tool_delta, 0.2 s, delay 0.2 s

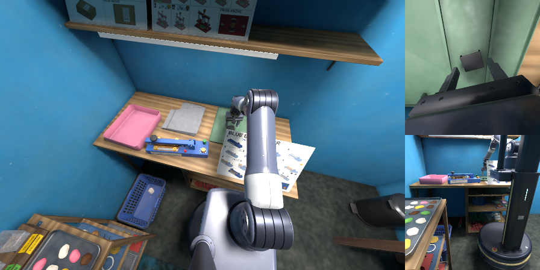R 211 770 603, 0 100 0, -100 0 -3, 68. Base. Head 14 56. Camera 1605, 0 83 56, 100 0 0

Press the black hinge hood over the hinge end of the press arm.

R500500528500500500500
